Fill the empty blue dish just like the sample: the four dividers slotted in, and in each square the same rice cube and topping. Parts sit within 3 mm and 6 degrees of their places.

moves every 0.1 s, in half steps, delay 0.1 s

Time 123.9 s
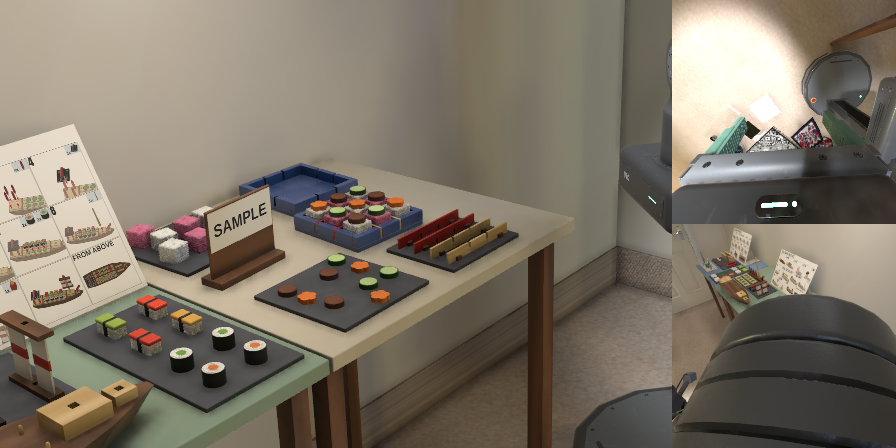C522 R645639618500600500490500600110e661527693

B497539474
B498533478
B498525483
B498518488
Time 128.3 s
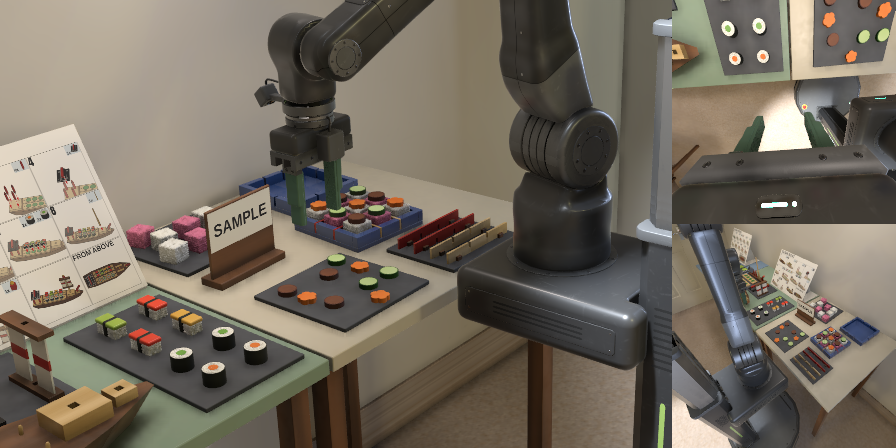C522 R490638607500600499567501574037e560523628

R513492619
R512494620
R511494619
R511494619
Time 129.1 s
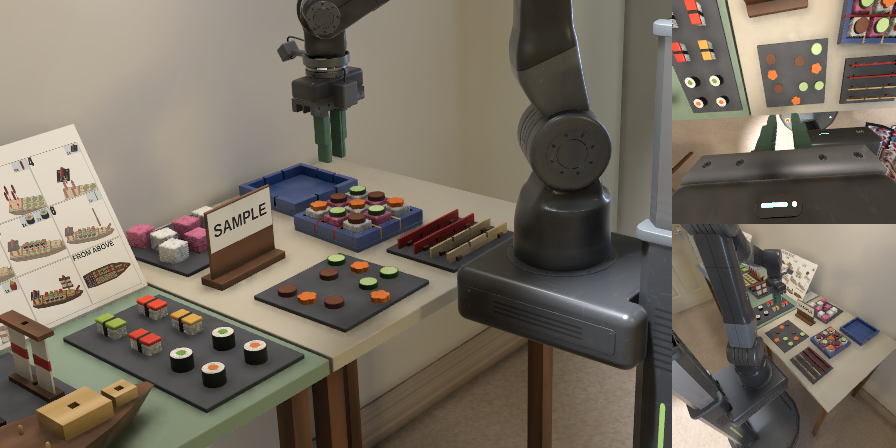C522 R495636659499600499567501574021e567522639

R509506617
R508508600
R507510575
R503506541
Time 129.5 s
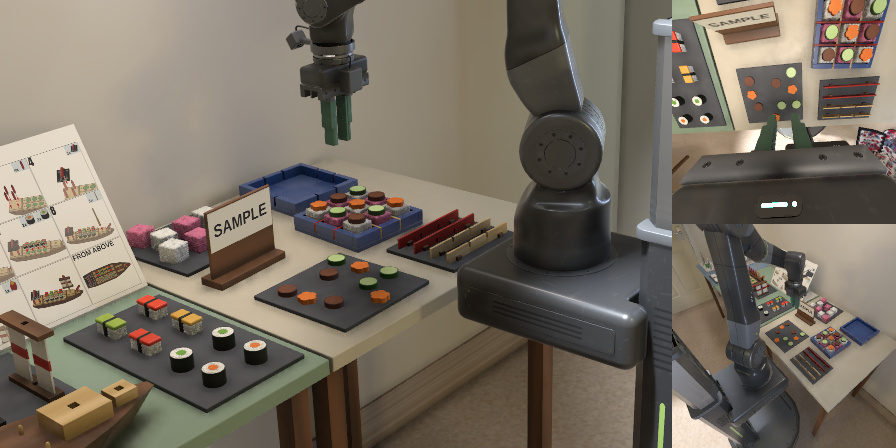C522 R497638680499600499567501574021e561523644

hold
hold
hold
R522524508500482500500
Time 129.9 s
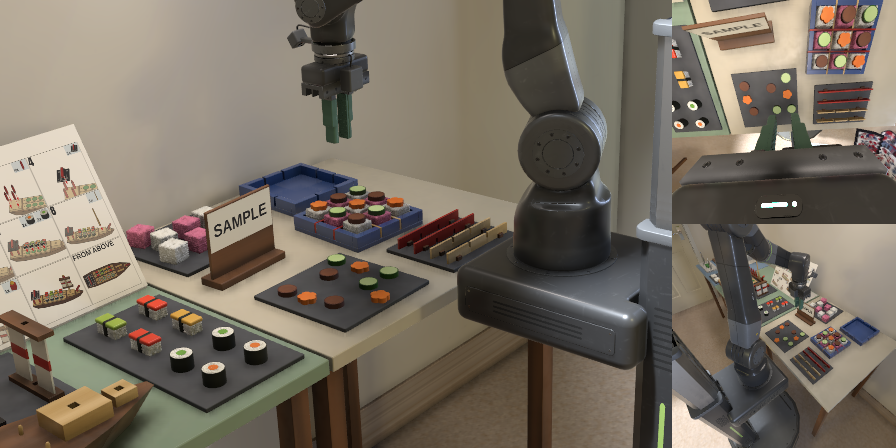C522 R497638682500600500567500574021e560523645

R544550518500460500500
R566566529500440500500
R582574533500428500500
R590578537500424500500
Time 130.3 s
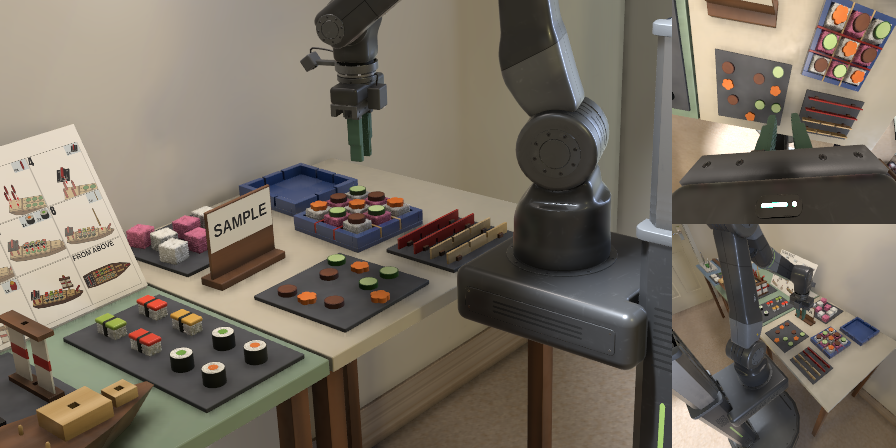C522 R510652687500600499530501595021e557524649

R592578535503422500500
R593576537503422500500
R593574537502422499500
R590578537502422499500
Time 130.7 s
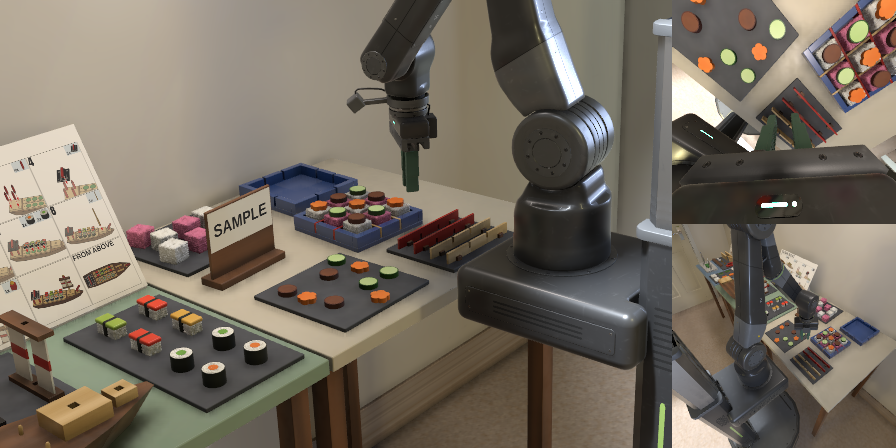C522 R530669695500600499472501596021e550527660

R586578535503424500500
R571570529502436499500
R554556520502450499500
R527530511502472499500
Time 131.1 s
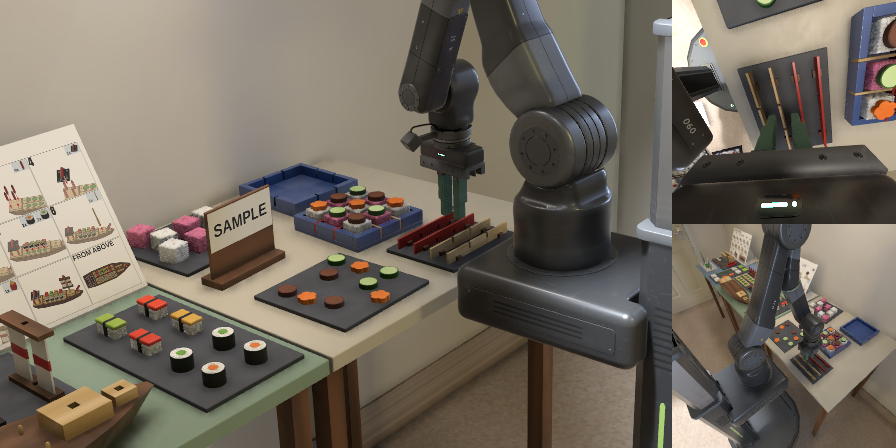C522 R546684701500600499430500571021e543536680

R510508502
hold
R500500500500500500500
R500500500
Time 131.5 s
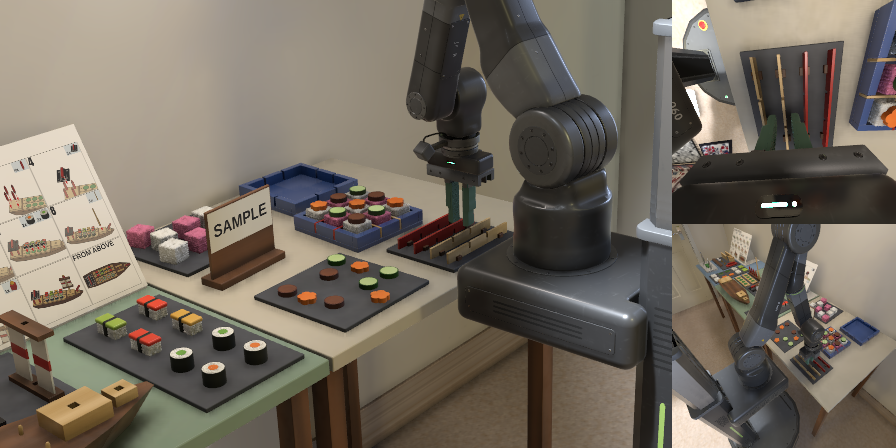C522 R547686702500600500427500568021e543537682

hold
hold
hold
R500522497
R500542497501500502500
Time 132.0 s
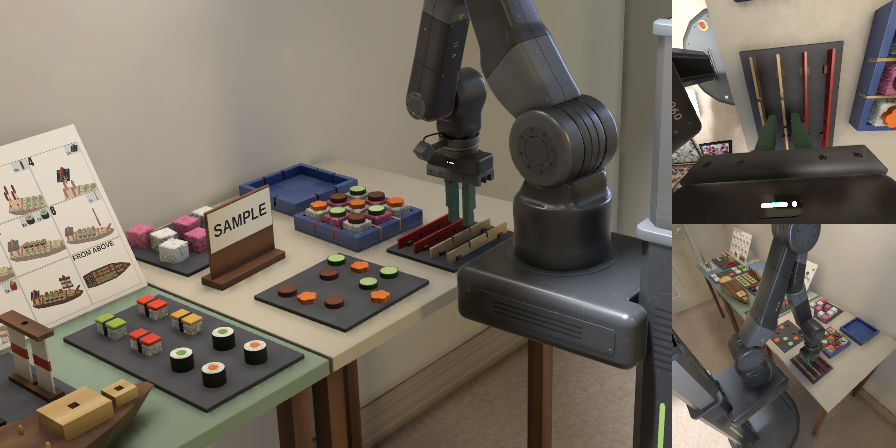C522 R547688702500600500427500568021e541538684

R500540500
R500526500
hold
R500502497
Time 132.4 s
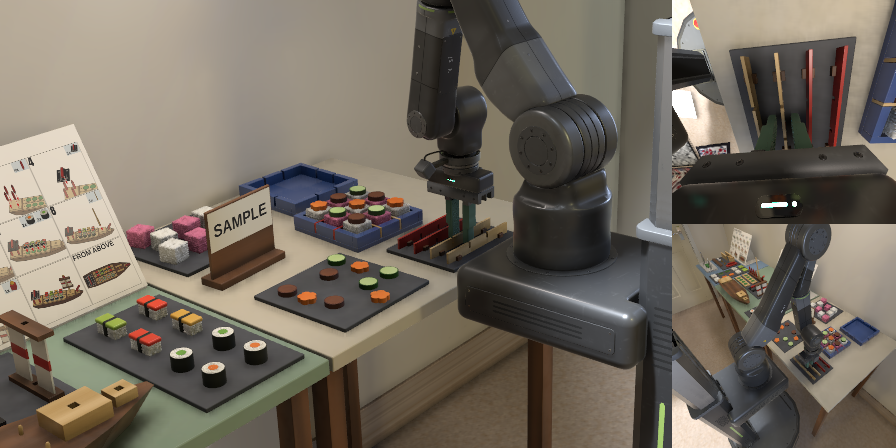C522 R547694702500600500427500568021e536544690

hold
R502500499500500500480
hold
hold
hold
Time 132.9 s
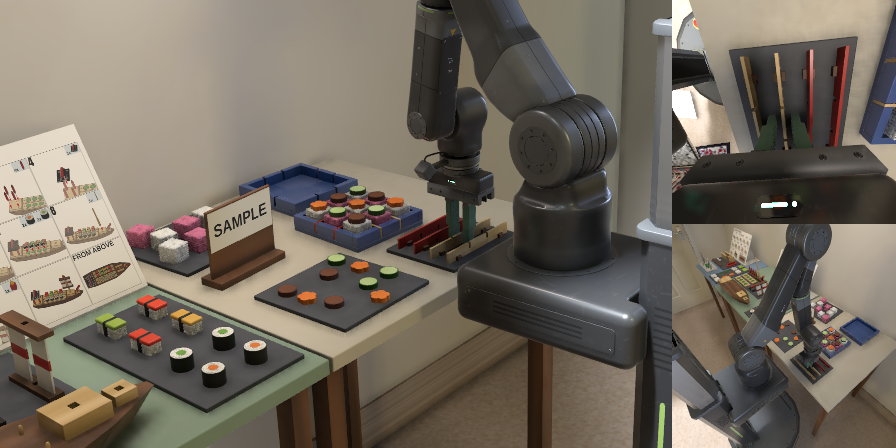C522 R547694702500600500427500568019e536544690

hold
hold
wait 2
R500472500
R495446504
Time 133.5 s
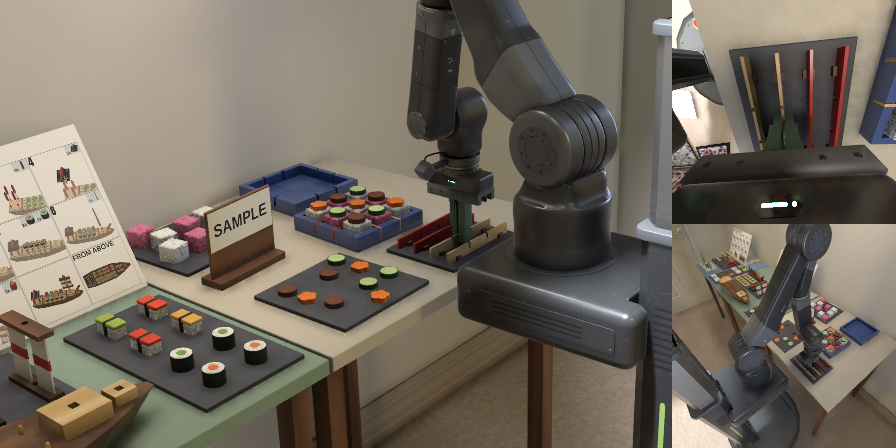C522 R547693702500600500427500568003e538542688

R474448525
R447462552
R428470573
R420474582500502500500
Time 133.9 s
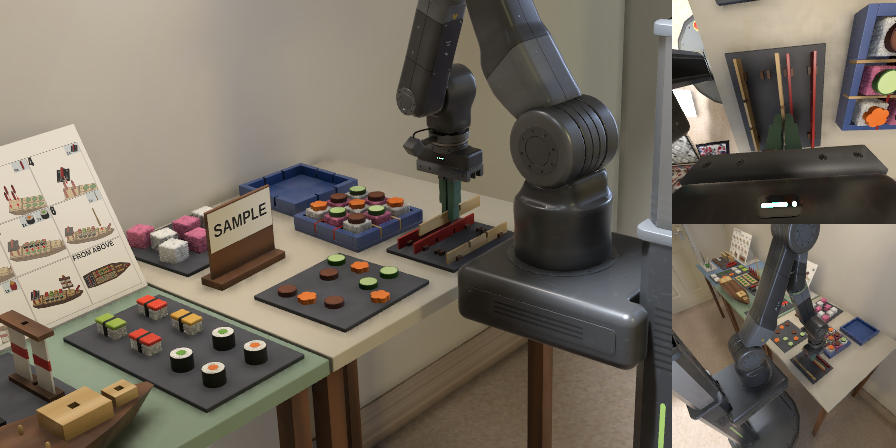C522 R539683710500600500427500568003e542537681

R417478585
R416484583500502500500
R416490583
R417492585501502502500
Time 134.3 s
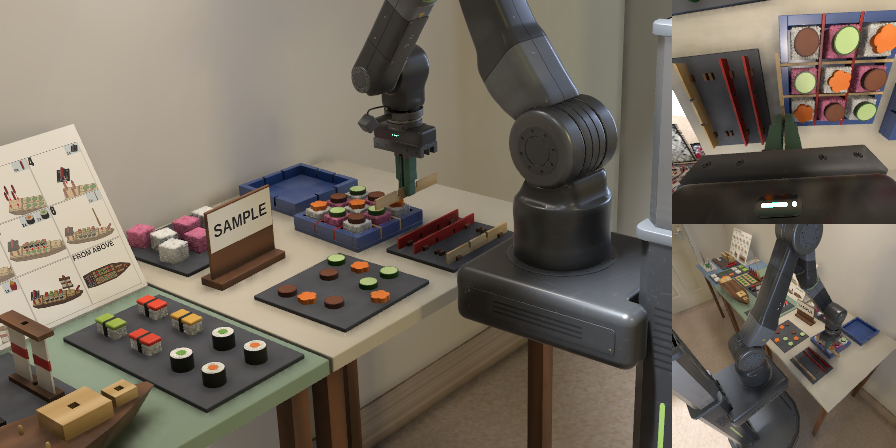C522 R520679729500600499428501569003e537542686

R416496586
R414498585501502502500
R416502583
R416504583
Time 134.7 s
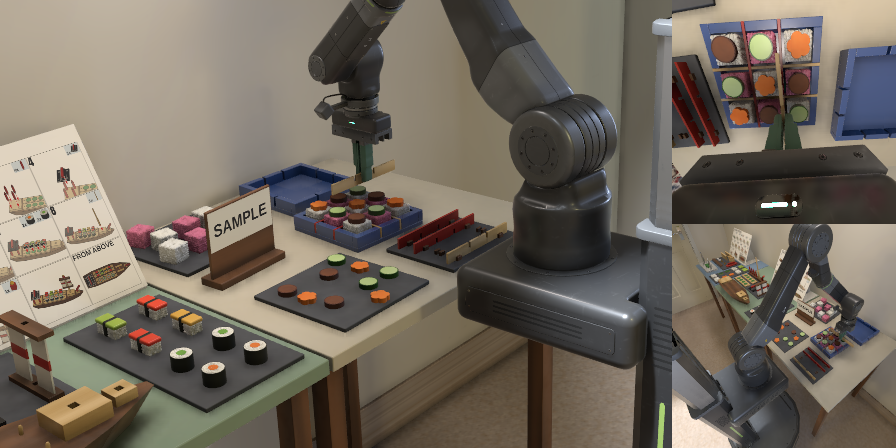C522 R501678748500600500429500570003e528552695

R417510585501502502500
R417514585
R417518582
R420524579501502502500
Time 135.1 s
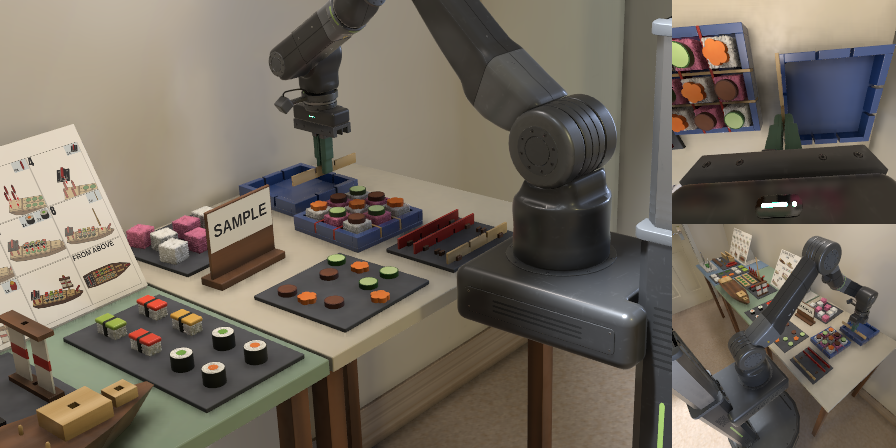C522 R482681767500600500430500571003e518569705

R434526568
R451524551
R474512525
R492502506
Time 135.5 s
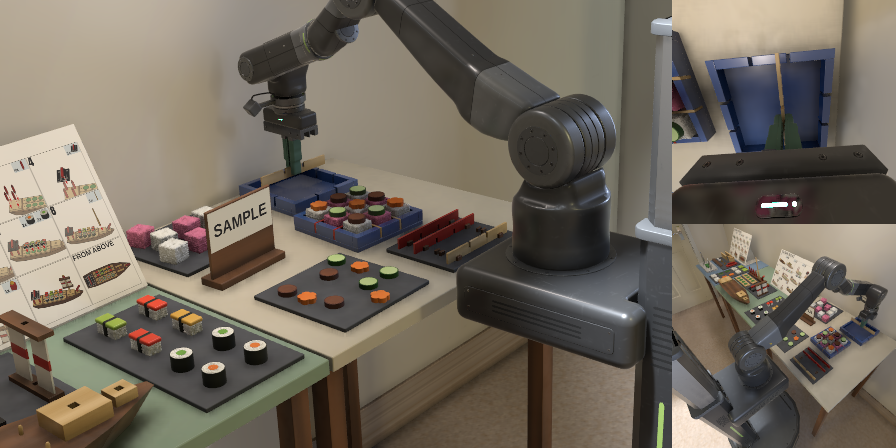C522 R469687781500600500430500572003e512584711

hold
hold
hold
hold
hold
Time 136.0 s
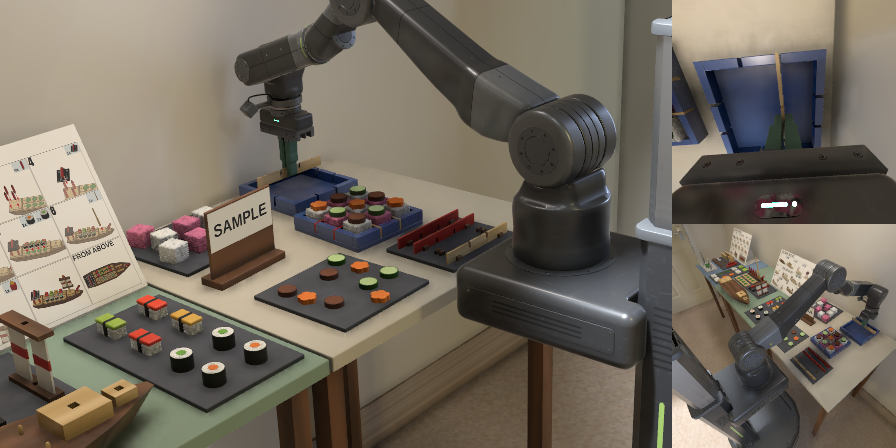C522 R469687781499600500430500572003e512584711

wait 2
R499504498
R497510500
R499510498
R503504497
R505500496
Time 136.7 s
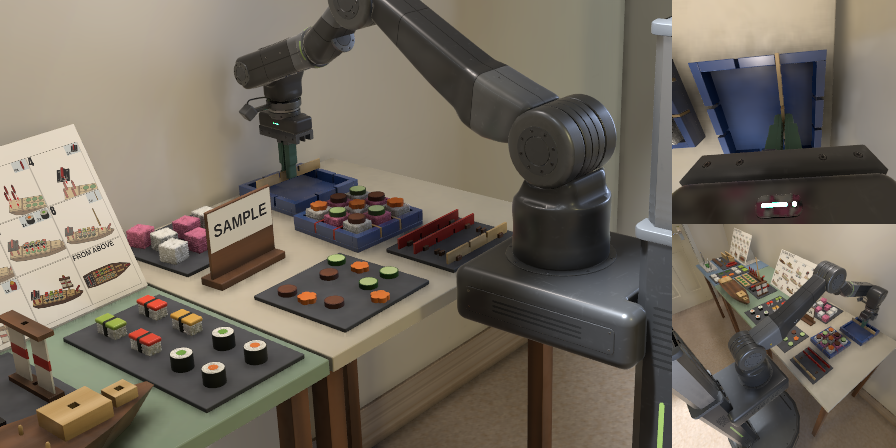C522 R468689781499600500430500572003e512586711

R503500495
hold
R500500500
R498500501
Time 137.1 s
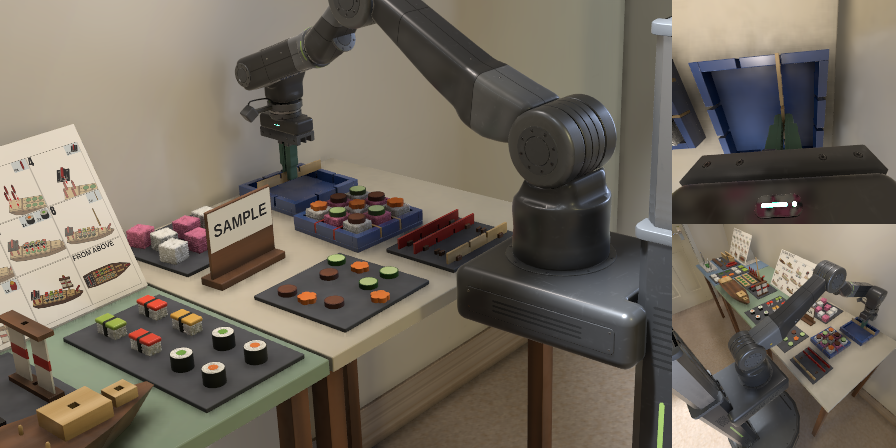C522 R469689781499600500430499572003e512585711

R498500501
R500500500
R502502499
hold
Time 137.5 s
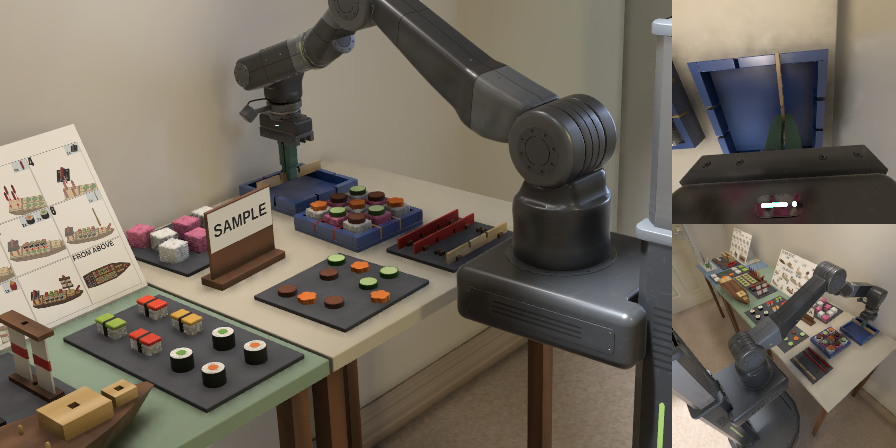C522 R469689781500600500430500572003e512586712

R500500497
hold
hold
R502508499
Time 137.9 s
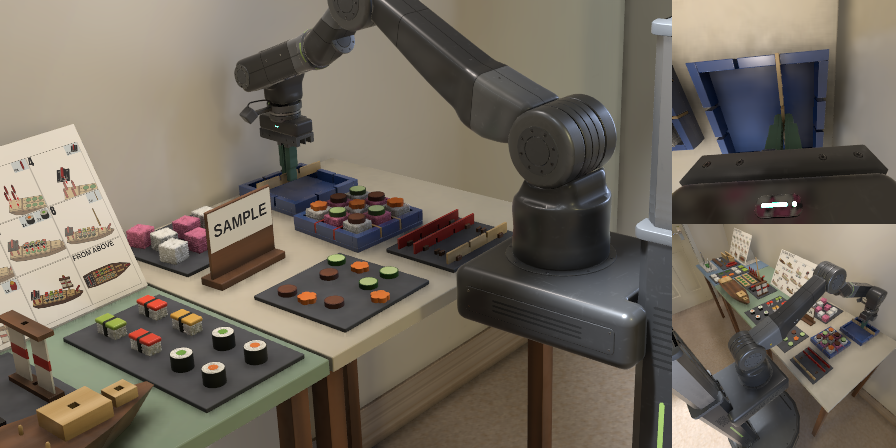C522 R469690781499600500430500572003e511586711

R502518499
R502518499
R502512499
hold
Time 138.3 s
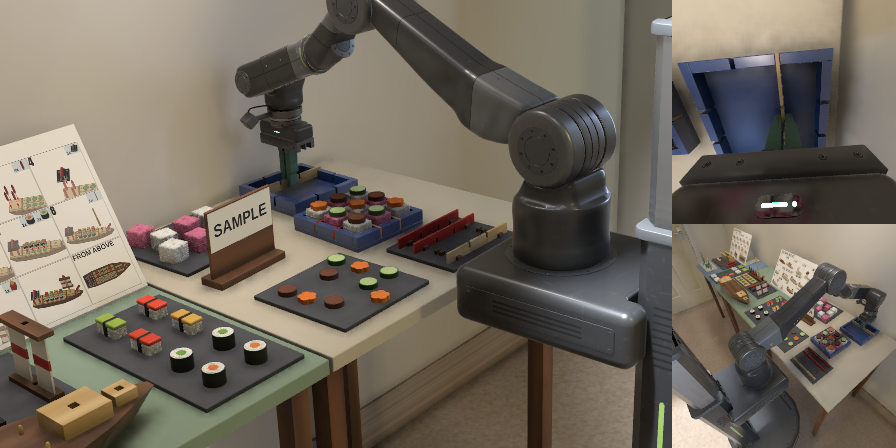C522 R469693781499600500430500572003e511588712

hold
hold
R502498499500500500515
hold
hold
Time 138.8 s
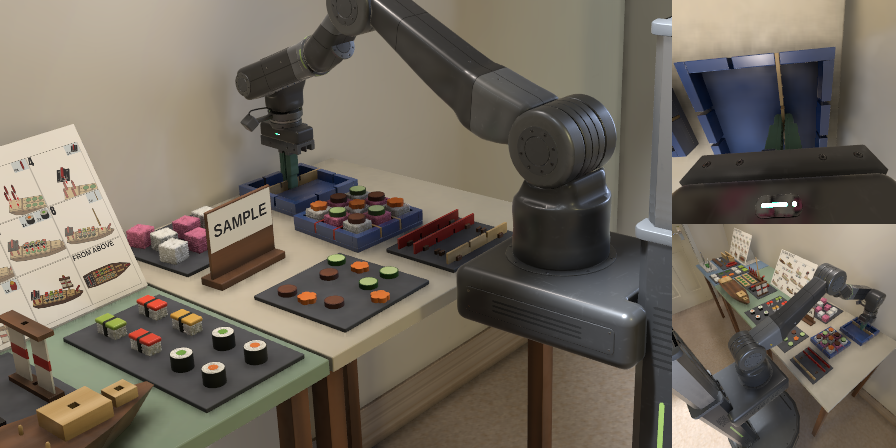C522 R469694781500600500430500572004e511588712

hold
hold
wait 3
R500472497
R505446493500500500503
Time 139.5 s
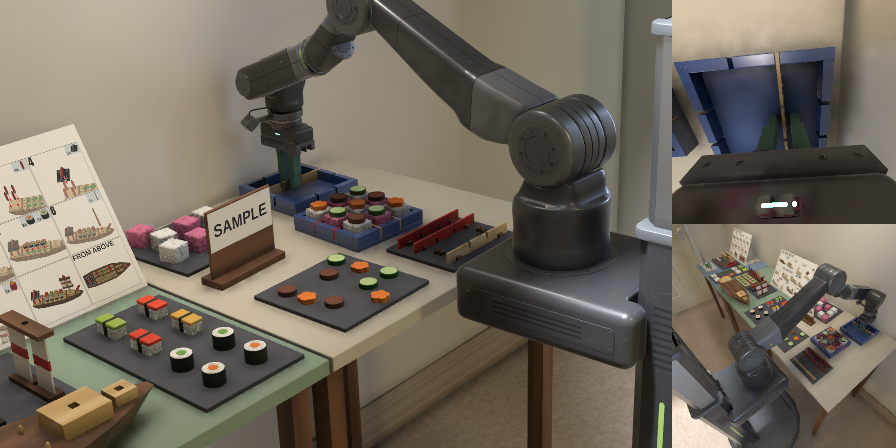C522 R469693781500600500430500572018e511587712

R531444469
R559460440
R580466421
R589472410500498500500
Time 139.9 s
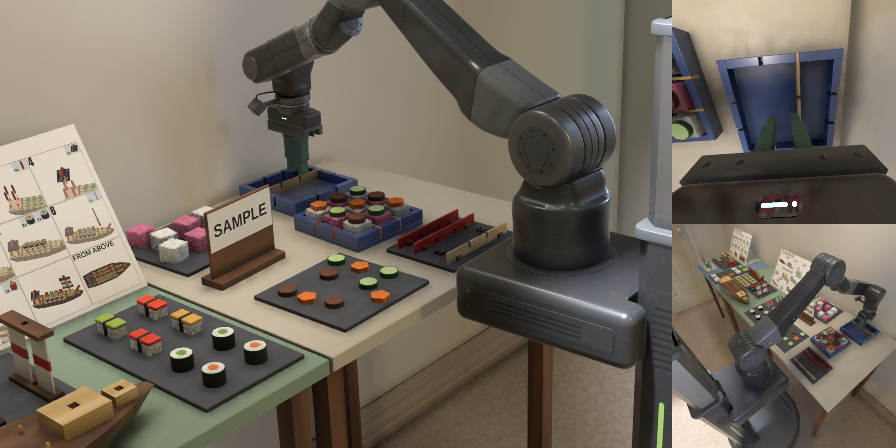C522 R477683772499600500430499572021e518569705

R591478406
R591484406499498498500
R592488407
R594492406
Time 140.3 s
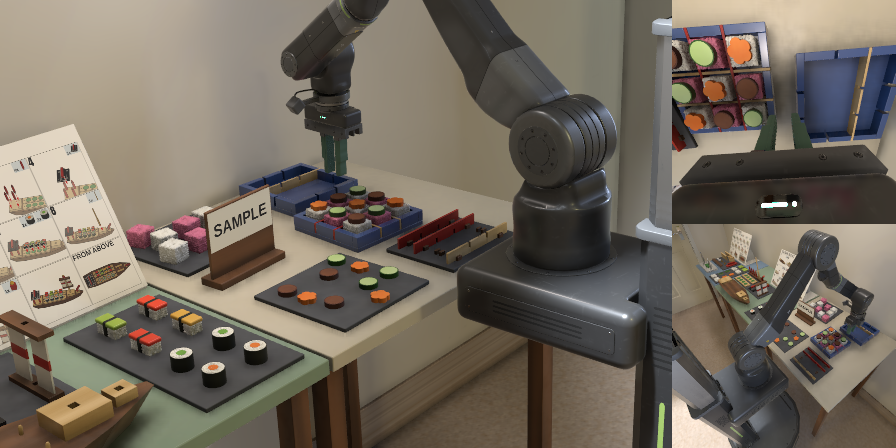C522 R498678752499600500429499571021e529551694

R592494405499498498500
R592498405
R594502406
R594504406500498500500
